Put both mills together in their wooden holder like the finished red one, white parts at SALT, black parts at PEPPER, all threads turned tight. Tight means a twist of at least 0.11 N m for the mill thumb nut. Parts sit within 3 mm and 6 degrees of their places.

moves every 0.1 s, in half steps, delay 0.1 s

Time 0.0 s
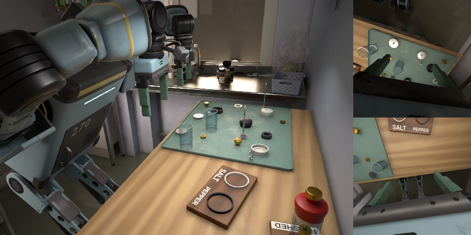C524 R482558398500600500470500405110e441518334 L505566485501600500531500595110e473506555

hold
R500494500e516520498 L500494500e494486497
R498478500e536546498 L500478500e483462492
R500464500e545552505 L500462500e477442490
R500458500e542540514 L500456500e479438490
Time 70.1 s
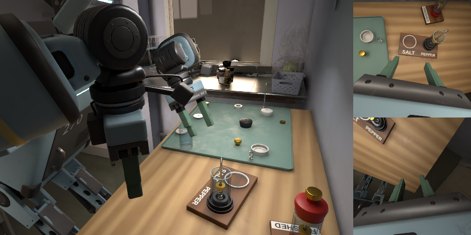C524 R479561324500600500530500405039e416532288 L514576398538586466433500426067e505537490

L510518626
L510516626e468514630
L510516626e456510630
L509516624e445512623
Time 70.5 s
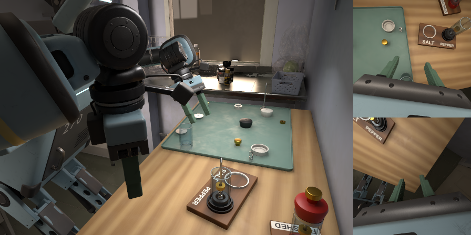C524 R479561324500600500530500405039e416531287 L516579425538586466433500426067e501541517

L507518624e433520622
L509514624e420516617
L510518626e407508611
L510518626
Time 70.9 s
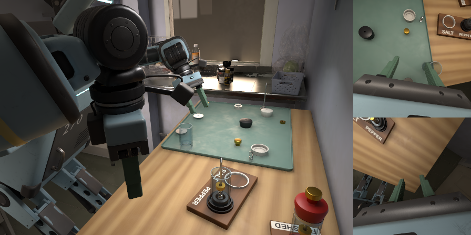C524 R479561324500600500530500405039e416532287 L517583452538586466433500426067e486544544

L509518624
L509524622
L509532620500498500500
L508540612
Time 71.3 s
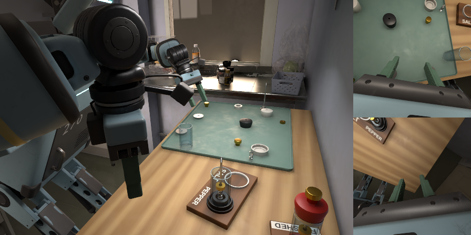C524 R479561324500600500530500405039e416532287 L519588479538586466433500426067e463546563

L505548588
L504554560
L503546530
L501532510
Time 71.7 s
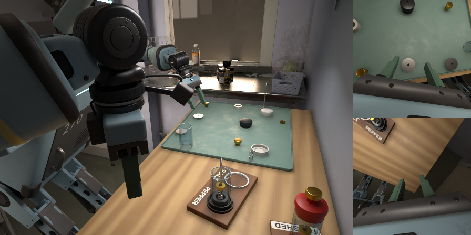C524 R479561324500600500530500405039e416532287 L520598496538586466433500425067e446546570

hold
L500504500
hold
hold
L500508498
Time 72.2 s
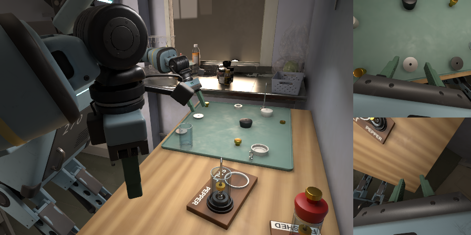C524 R479561324500600500530500405039e416532288 L520601497538586466433500425067e446547570

L500520498
L500532500
L500538500
L500532500
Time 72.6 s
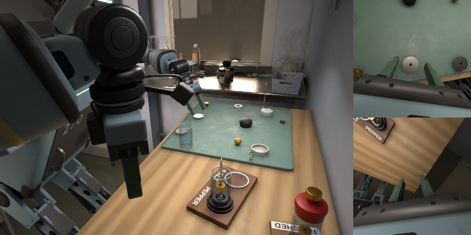C524 R479561324500600500530500405039e416532288 L520606496538586466433500425067e446547570

L500522500
hold
L500504500
hold
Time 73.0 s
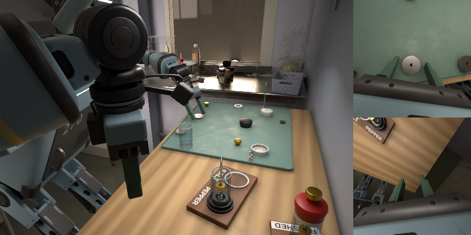C524 R479561324500600500530500405039e416532287 L520610496538586466433500425067e447548570

hold
L500500500500500500474
hold
hold
hold
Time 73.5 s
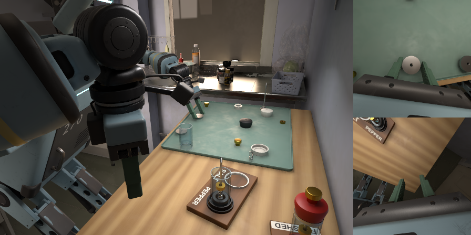C524 R479561324500600500530500405039e416532287 L520610496538586466433500425045e447548570

L500496500
L500486500
L500472502500500500494
L500456502
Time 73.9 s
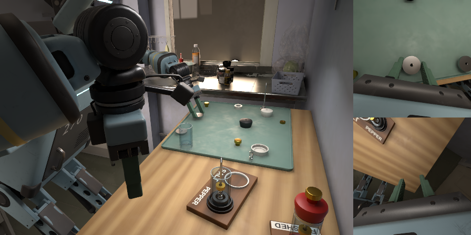C524 R479561324500600500530500405039e416532288 L520608496538586466433500425045e447548570

L500446496
L500450482
L500458462
L498464430
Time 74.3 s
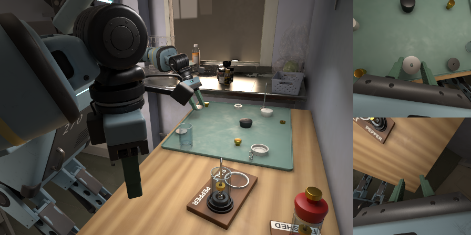C524 R479561324500600500530500405039e416532287 L520598494538586466434500425045e447547570

L496464404e583500465
L496468386e599496451
L495470382e606496436
L493474380e608496420
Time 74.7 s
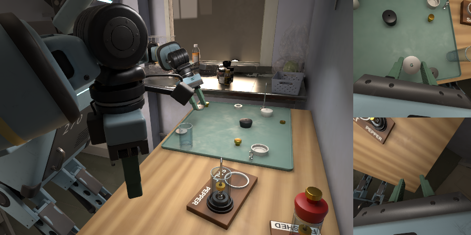C524 R479561324500600500530500405039e416532288 L519590473538586467434500425045e463547563

L495476380e603492410
L497476378e596490403
L495476378e587486392
L495474380e576486385
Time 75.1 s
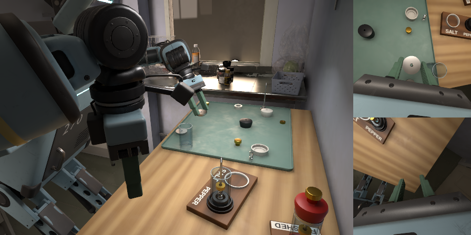C524 R479561324500600500530500405039e416532288 L519585447538586466433500425045e485545544

L495474380e564482382
L493476378e553482378
L493476378500502498500e541480377
L495476380e529480380
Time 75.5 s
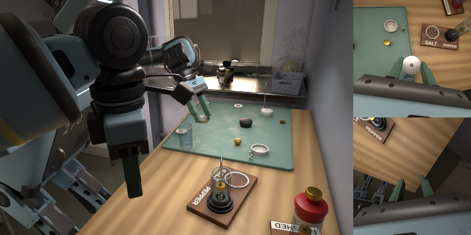C524 R479561324500600500530500405039e416532288 L517580421538586467433500425045e500541519

L497472380
L493478380
L495474380
L495474382
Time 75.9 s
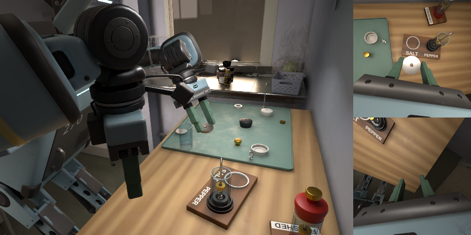C524 R479561324500600500530500405039e416532288 L517575394538586467433501426045e505537492

L496476386
L495480402
L496484422
L498490448
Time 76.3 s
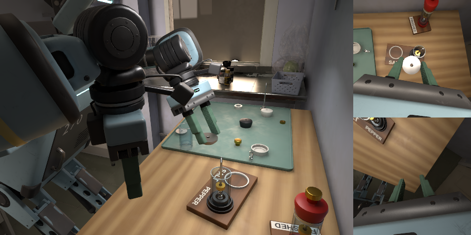C524 R479561324500600500530500405039e416532288 L516570372538586467433501426045e501534468

L501494468
L500496486
hold
hold
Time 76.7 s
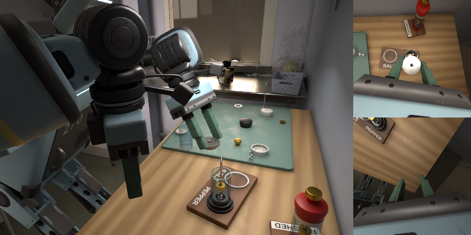C524 R479561324500600500530500405039e416532288 L516569366538586466433501426045e499533460

hold
L511504491
L520506482
L525508475
L525510475
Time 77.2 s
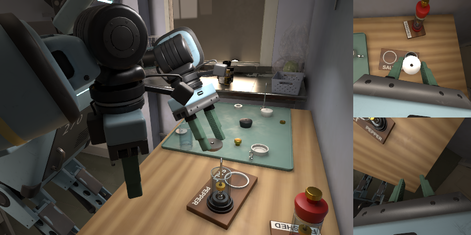C524 R479561324500600500530500405039e416532288 L518569364538586466433501426045e498534459

L518514482
L509518491
L504524498
L502532500
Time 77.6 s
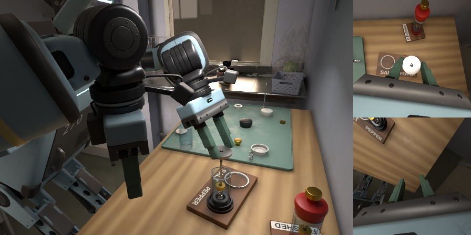C524 R479561324500600500530500405039e416532288 L522572360538586466433501426045e497536455

L500542500
L500550500
L500542500e502514504
L500526502
